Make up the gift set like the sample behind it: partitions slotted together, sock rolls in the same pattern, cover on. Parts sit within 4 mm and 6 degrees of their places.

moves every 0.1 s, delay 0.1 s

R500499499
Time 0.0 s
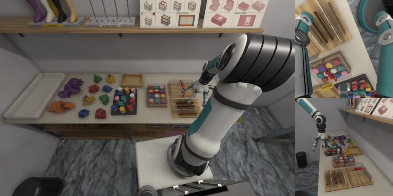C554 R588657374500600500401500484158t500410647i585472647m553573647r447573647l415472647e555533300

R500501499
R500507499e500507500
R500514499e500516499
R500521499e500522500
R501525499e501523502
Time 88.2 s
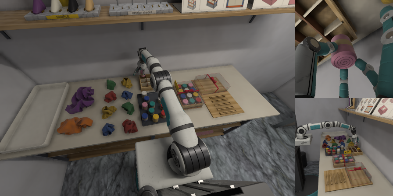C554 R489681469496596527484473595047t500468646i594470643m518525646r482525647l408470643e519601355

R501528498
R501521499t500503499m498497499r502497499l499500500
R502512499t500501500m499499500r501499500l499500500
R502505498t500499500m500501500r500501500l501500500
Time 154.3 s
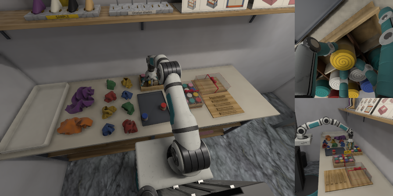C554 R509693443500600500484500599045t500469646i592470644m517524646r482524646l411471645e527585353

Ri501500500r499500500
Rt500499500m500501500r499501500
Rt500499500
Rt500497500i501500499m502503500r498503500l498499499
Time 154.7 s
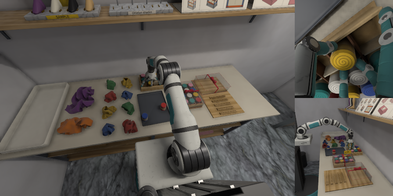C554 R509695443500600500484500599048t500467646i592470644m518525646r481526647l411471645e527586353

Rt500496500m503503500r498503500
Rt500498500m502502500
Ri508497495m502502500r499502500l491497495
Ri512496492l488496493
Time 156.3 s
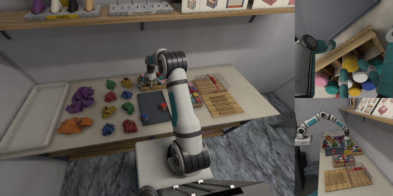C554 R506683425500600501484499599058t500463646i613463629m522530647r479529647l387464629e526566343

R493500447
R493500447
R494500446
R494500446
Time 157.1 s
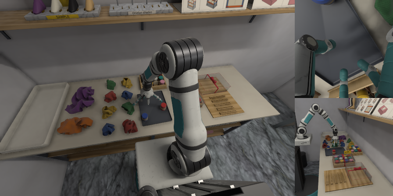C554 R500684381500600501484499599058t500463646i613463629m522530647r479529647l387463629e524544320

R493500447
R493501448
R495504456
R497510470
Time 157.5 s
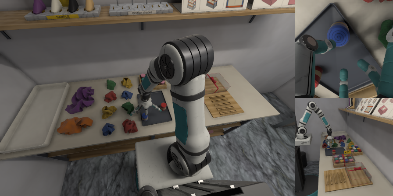C554 R497685359500600501484499599058t500463646i613463629m522530647r479529647l387463629e523538309

R499511484
hold
R501500498
hold
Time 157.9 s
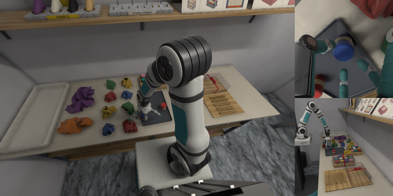C554 R496688353500600500484499599058t500463646i613463629m522530647r479529647l387463629e522537308

hold
R501507500
R501514500t500501500m499499500r501499500
R501516500t500504500m497496500r503496500
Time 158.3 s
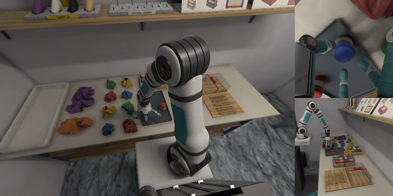C554 R496690353500600500484500599058t500463646i613463629m522530647r479529647l387463629e521538309

R501513500t500504500
R502508499t500504500m497496500r503496500
R502502499t500504500m497496500r503496500
Rt500504500
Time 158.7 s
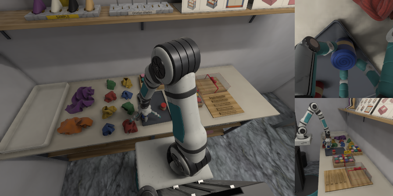C554 R496695353500600500484500599048t500467646i613463629m519526647r481526647l387463629e519541313

Rt500502499i499500500m499498499r501498499
R501497499t500506497i498501502m497495497r503495497l503501503
R501486499t500510496i495502505m494492496r506492496l505502505
R501472500i494502505l506502505
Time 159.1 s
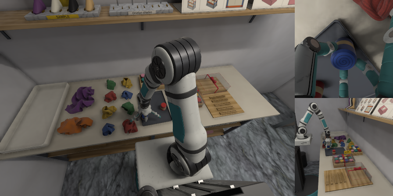C554 R496694353500600500484500599046t500468646i610464632m518525646r482524646l389464630e519541313

R501458500t500511496i493502506l506502505
R503452504i494502505l506502505
R508459519i494502504l506502505
R512473536t500510496i497501502l506502504
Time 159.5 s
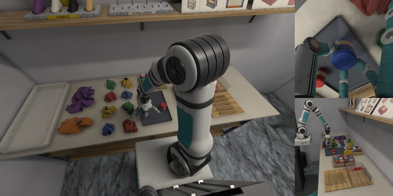C554 R497675357499600501484499599045t500469646i602467639m518525646r482524646l397467637e528533301

R515487548i497501502l506502504
R516496552i496501503l506502504
R517499553l506502504
R517499552i498501501
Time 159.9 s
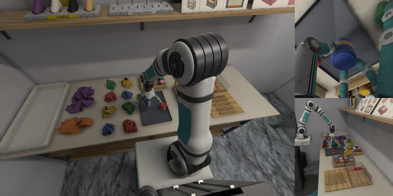C554 R502672375499600500484500599045t500469646i598468641m518525646r482524646l403469642e529536307

R517499552i502500499
R517500552
R518500552
R517499552
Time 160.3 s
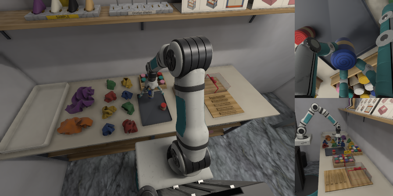C554 R509672397499600500484500599045t500469646i598469642m518525646r482524646l406470644e529543320

R517499552
R517499552
R517499552
R517499552
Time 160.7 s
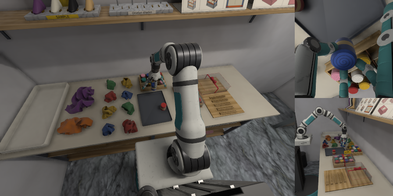C554 R516672420499600500484500599045t500469646i599468641m518525646r482524646l407470644e531553333

R517499551
R516500549
R512507537
R508513522
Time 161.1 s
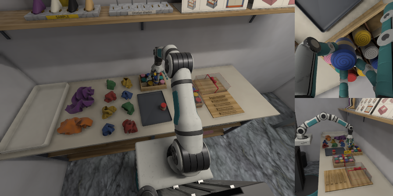C554 R522673441500600499484500599045t500469646i599468641m518525646r482524646l407470644e533569346

R504509509
hold
R500498499
hold
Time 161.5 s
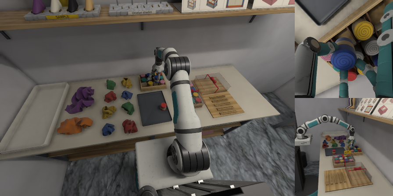C554 R524677445500600500484500599045t500469646i599468641m518525646r482524646l407470644e534577350

hold
hold
R501509499
R501520499
R501530499
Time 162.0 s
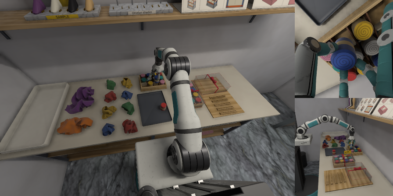C554 R524679445500600500484500599045t500469646i599468641m518525646r482524646l407470644e534579351

R500532500
R500529499
R501522499t500508497m496494498r505494498
R501513499t500503499m499498499r502498499
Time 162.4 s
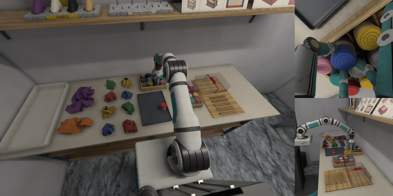C554 R523691445500600500484500599045t500469646i599468641m518525646r482524646l407470644e534584353

R501505499t500499500m500501500r499500500
Rr499500500
Rt500499500m500501500r499501500
Rt500499500m501501500
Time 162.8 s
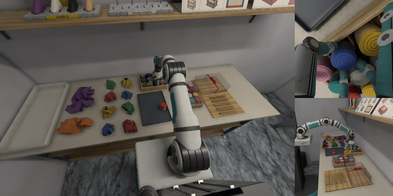C554 R524695445500600500484500599048t500467646i599468641m519526647r481525647l407470644e534586354

Rt500497500m502502500r498503500
Rt500497500m502503500
R501495499i503499498r498503500l495498497
R501483499i508497494m502502500l490497493
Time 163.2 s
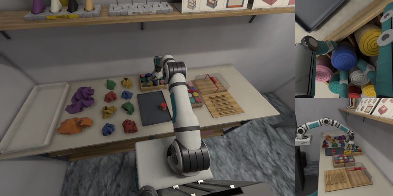C554 R524695445500600500484500599053t500465647i599468641m520528647r480528647l407470644e534586354

R502472493t500499500i508497493m501501500l486495490
R504471478i505498496l487496490
R507478463i504499497l491497492
R509488453r500501500l495498496
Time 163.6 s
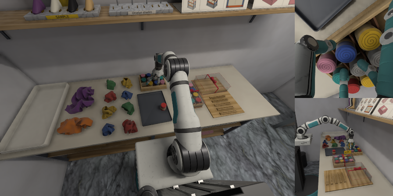C554 R524686441500600501484499599057t500464647i605466637m521530647r479529647l393465634e534577350

R510497448i504499496
R510501447i504498496l496499496
R510501447
R510500447i506498495
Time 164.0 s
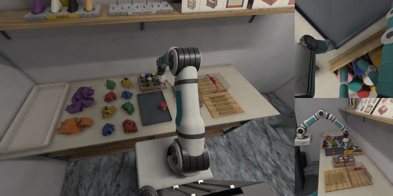C554 R528684421499600501484499599058t500463647i607465634m521530647r479530647l389464630e536559339

R511500446
R511500447
R510500447
R510501448
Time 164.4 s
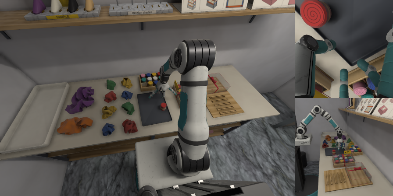C554 R532684399499600501484499599058t500463647i612464630m521530647r479530647l387464629e538547328

R509503453
R506509467
R504511481
R502507492
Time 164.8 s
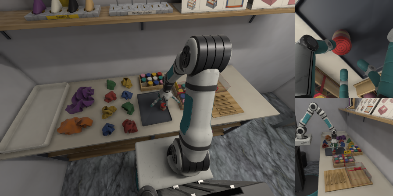C554 R535686380499600501484499599058t500463647i613463629m521530647r479530647l387464629e539541320

hold
hold
R501507499
R501514500t500502500m499498500r501498500
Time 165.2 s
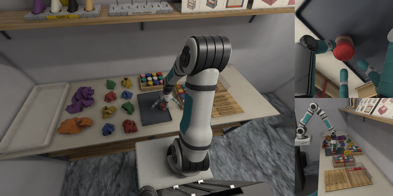C554 R536688378500600500484500599058t500463647i613463629m521530647r479530647l387464629e540541320

R501516500t500505500m497496500r503495500
R501514500500500499500m497496500
R501508499t500505500m497496500r503495500
R500502499t500503500m499498500r501498500
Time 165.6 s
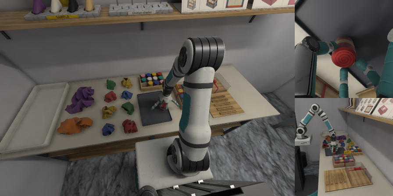C554 R536694378500600500484500599050t500467647i613463629m519527647r481527647l387464629e539545325

Rt500504498i499500501m498497498r502497498l501500501
Rt500508497i496501504m496494497r505494497l505501504
Rt500510495i494502505m494492496r506492496l506502505
Ri493502506l506502505
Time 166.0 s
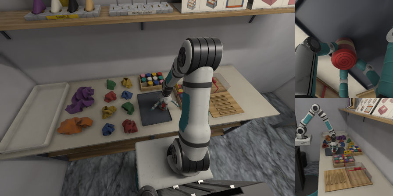C554 R536695378501600500484500599046t500469646i612464630m519526646r482525646l389464630e539545325

R501492499t500510496i494502505m494491497l506502505
R501478499i494502505l506502505
R500463500i494502505l506502504
R499452501l506502504
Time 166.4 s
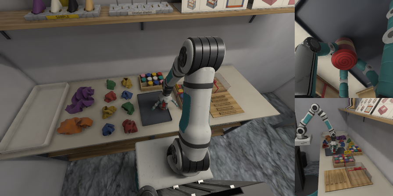C554 R536691378501600500484500599045t500470646i604466637m518525647r482524646l396466636e539543322

R493455511m494492496l506502504
R483467526r506493497l507502504
R475482539l507502504
R471493545l506502503
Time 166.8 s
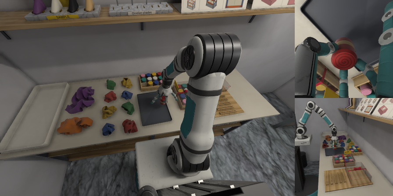C554 R532674384501600500484500599045t500469646i600467640m518525647r482524646l403469641e538538314

R470499546l505502503
R469500546
R469499545
R470499545
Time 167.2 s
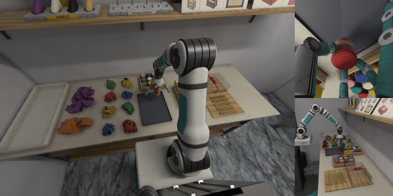C554 R519672403501600499484501599045t500469646i600467640m518525647r482524646l410471645e533546325

R470499546
R470500546
R469500546
R470499546
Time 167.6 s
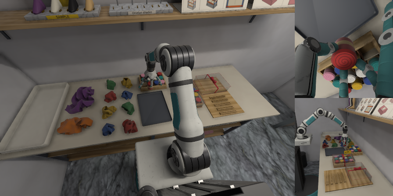C554 R506673423501600499484501599045t500469646i600467640m518525647r482524646l411471645e526559337

R475503539501499501500
R484510526
R492511513
R497505505
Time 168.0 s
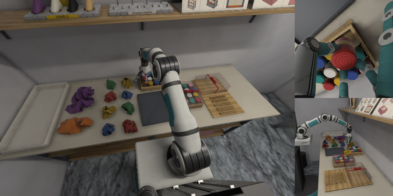C554 R495675439501600499483501599045t500469646i600467640m518525647r482524646l411471645e521576347

hold
hold
hold
R502509499
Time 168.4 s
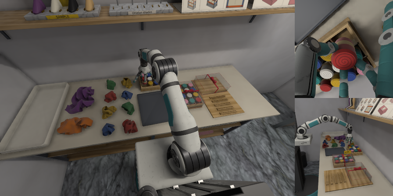C554 R494677440500600500483500599045t500469646i600467640m518525647r482524646l411471645e520578348

R502520499m495491496
R502529499
R502531500
R501529499
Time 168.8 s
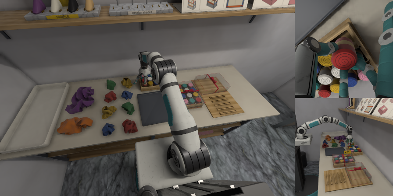C554 R494686440500600500483500599045t500469646i600467640m519525647r483524646l411471645e520584351

R501522499t500508497m496494497r504495498
R501512499t500503499m498498499r501498499
R501505499t500499500m500501500r499500500
Rr500501500
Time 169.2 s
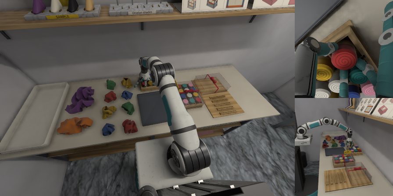C554 R494695440500600500483500599046t500469646i600467640m519525647r482524647l411471645e520587352

Rt500499500m501500500r500501500
Rm501501500r500501500
Rt500497500m502502500r498503500
Rt500496500m502503500
R501494499t500503500i513496489m498497500r502497500l476492484
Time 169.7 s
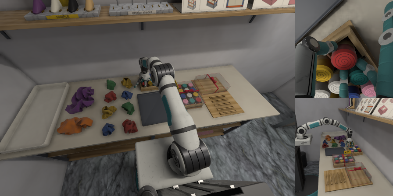C554 R494695440500600500483500599050t500466646i600467640m520527647r481526647l411471645e519587352

R502482499m497496500
R506470499500499500500m496496500r503496500
R517464500500494500500t500505500m496496500r503496500
R530468501501489500500t500504500
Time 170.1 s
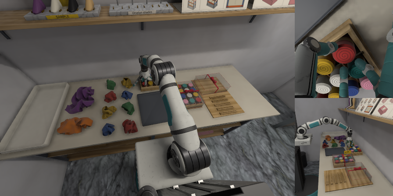C554 R495688440500600500483500598045t500469646i611464631m518524647r483524647l389464631e520583350

R541481501501485500500t500501500m499499500r501499500
R545491501500482500500t500504498i498500501m497495498r503495498l501500501
R546495502500481500500t500502500i501500500m500499500r500499500l499500500
R546495502501482500500t500503499i500500501m498497499r502497499l501500501
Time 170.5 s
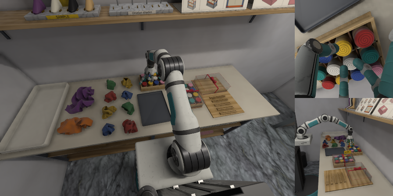C554 R510680441500600501462499593037t500473646i612464630m515521647r485521647l388463629e528575349

R547495501501482500500t500505498i497501503m497495498r503496498l504501503
R547494502500482500500t500500501i500499500m501501500r499502500l500500499
R547494502500482499500t500498502i501500499r498503501l496499496
R546495502501482499500
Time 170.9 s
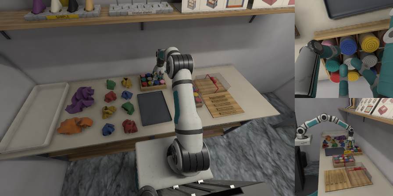C554 R529678443499600502439498579029t500477645i609464632m513518645r487518645l392465634e537573349

R546495501501482499500l496499496
R546495501501481499500l496499496
R546494502501481499500
R546494502501482500500l496499496
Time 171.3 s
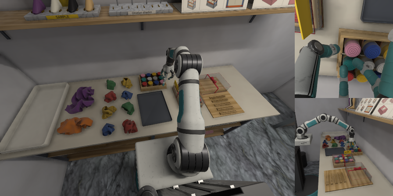C554 R549676444500600503420498560036t500474647i613464629m515521646r485521646l390465632e545572348

R546494502501482500500
R546495501501482499500
R545495501501482499500l496498496
R545495501501482499500
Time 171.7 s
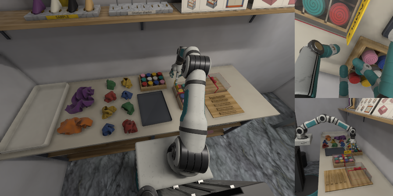C554 R568674445499600504407498536036t500474647i613464629m515521646r485521646l389465631e554574348

R546494502501482499500l497499497
R546495502501481499500l500500499
R545494502501481499500
R544496501501482499500l499500499
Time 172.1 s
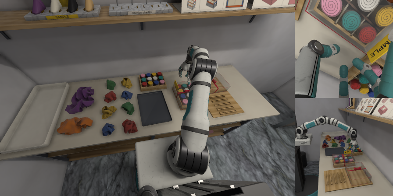C554 R587672446499600505400498509036t500474647i613464629m515521646r485521646l388463630e563579349

R544499501501483498500l496499496
R538505501501485498500l496499496
R521515500501491499500
R506519499500497500500l498499498
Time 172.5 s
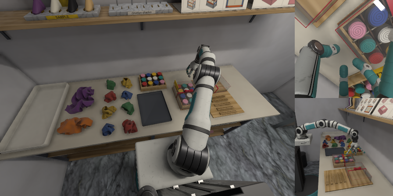C554 R606672447499600505401500484036t500474647i613464629m515521646r485521646l389464631e571588350

R500511499
Rl497499497
R499498499
hold
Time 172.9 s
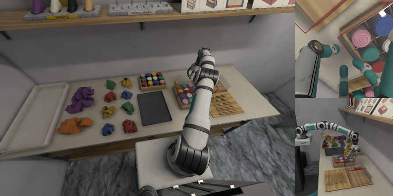C554 R607678447499600505402500481036t500474647i613464629m515521646r485521646l389464631e573593351

hold
hold
R498498499
hold
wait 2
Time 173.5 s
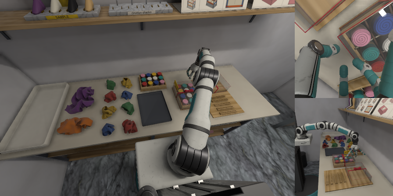C554 R607677448499600505402500481036t500474647i613464629m515521646r485521646l389464631e572592351

B500498500
B498491500
B496479500
B494467500
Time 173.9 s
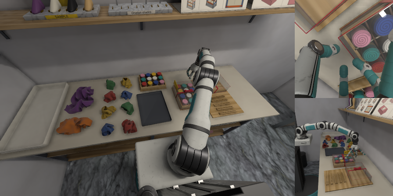C554 R607677447499600505402500481036t500474647i613464629m515521646r485521646l389464631e573592351

B492456500
B490449500
B490444500
B490442500
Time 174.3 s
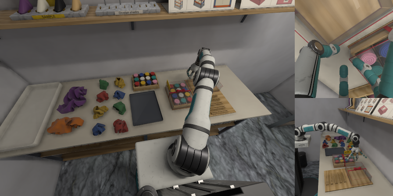C554 R607677447499600505402500482036t500474647i613464629m515521646r485521646l389464631e572592351

B490443500
B490448500
B491455500
B493464500
